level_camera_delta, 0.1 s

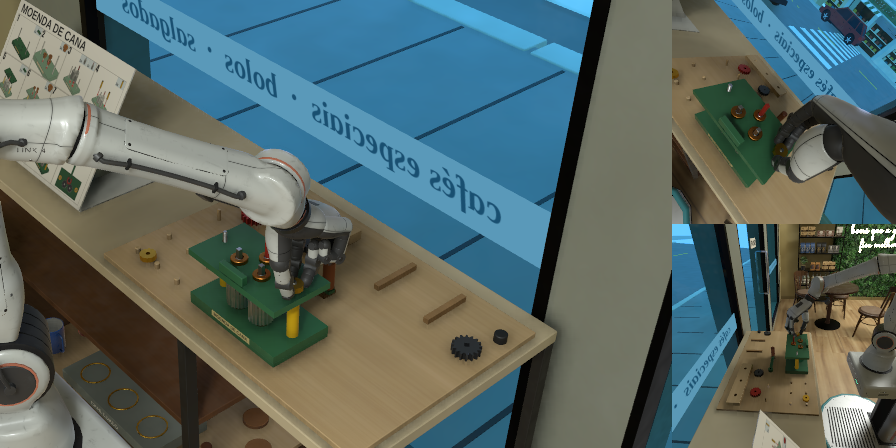R -17 1025 1321, -2 100 0, 41 1 91, 20, tips 21 45 176, 34 86 178, 9 87 177, -14 58 82, -31 58 74. Base. Camera 1176, 3 57 82, 100 -5 0

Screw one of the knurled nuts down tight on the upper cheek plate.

R499500500500527498485t503524492i497488496m499488495r499502498l500501498 B500500500
